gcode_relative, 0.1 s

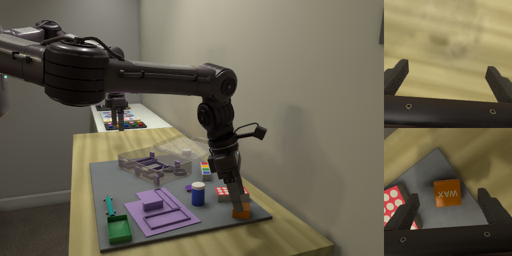R 616 -422 54, 23 -18 -96, -60 -80 0, 83. L 499 299 95, 0 0 -100, 0 -100 0, 110. Base. Camera 218 -971 375, 43 87 -22, 90 -44 1

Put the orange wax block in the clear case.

T1 G91 G1 X1.0 Y-0.4 Z-4.1 A0.0 B0.0 C0.0 S57.9
